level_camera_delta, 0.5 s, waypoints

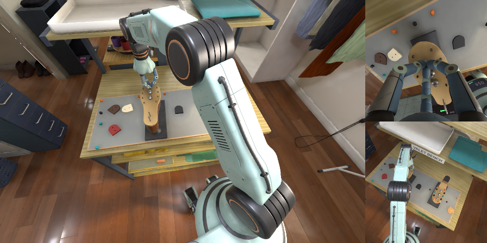R -170 466 525, 0 100 0, 73 0 -69, 4, tips 0 -10 146, 9 5 146, -9 6 146. Base. Camera 661, 0 84 54, 100 0 0

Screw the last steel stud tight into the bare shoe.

R500500500500491500496t500500499i499500499m500499499 B500499500
